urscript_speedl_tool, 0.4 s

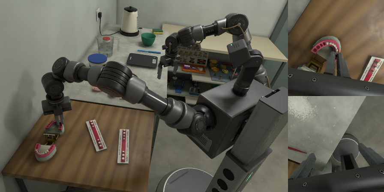R 202 653 1061, 0 100 0, 82 0 58, 110. L -310 722 690, 0 100 0, 91 0 42, 7. Base. Camera 774, 6 61 79, 99 -10 0

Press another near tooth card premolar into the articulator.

speedl(in_tool([0.000, 0.000, 0.000, 0.00, 0.00, 0.00]), a=5) # right
rq_move(0) # right
speedl(in_tool([-0.002, 0.003, -0.009, -0.01, -0.01, 0.02]), a=5) # left
rq_move(219) # left
set_base([0.000, 0.000, 0.000])
